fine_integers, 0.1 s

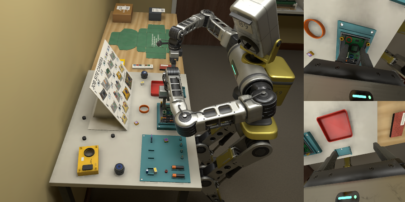R 363 -270 124, 1 0 -100, 1 -100 0, 110. L 381 -16 47, 0 0 -100, -100 -1 0, 36. Base. Camera 476 947 942, 0 -75 -67, -100 -3 4
36251,-27041,12393,31394,134,82,11000,38108,-1563,4657,-22305,22099,73,3563,0,0,0

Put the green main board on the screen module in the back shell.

36247,-27040,12403,31394,135,86,11000,38387,-288,6659,-21767,22625,66,3563,8,-1,-3
